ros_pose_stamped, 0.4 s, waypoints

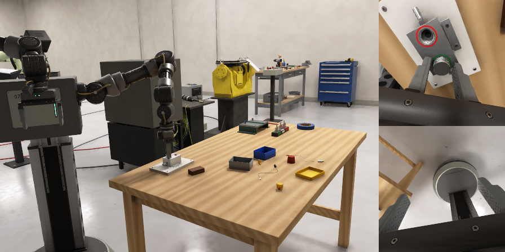R 451 70 316, 0 0 -100, 0 -100 0, 110. L 254 564 75, 0 0 -100, 100 -7 0, 35. Base. Camera 1674 270 553, -94 27 -23, 28 96 -4
right_pose: {position: {x: 0.4515, y: 0.0698, z: 0.3160}, orientation: {x: 1.000, y: 0.000, z: 0.000, w: 0.000}}
right_gripper: {position: 0.1100}
left_pose: {position: {x: 0.2544, y: 0.5642, z: 0.0749}, orientation: {x: 0.733, y: 0.680, z: 0.000, w: 0.002}}
left_gripper: {position: 0.0347}
base: {forward: 0.0000, left: 0.0000, turn_left: 0.000}

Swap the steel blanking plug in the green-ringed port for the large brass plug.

left_pose: {position: {x: 0.2539, y: 0.5638, z: 0.0758}, orientation: {x: 0.737, y: 0.676, z: 0.000, w: 0.002}}
left_gripper: {position: 0.0000}
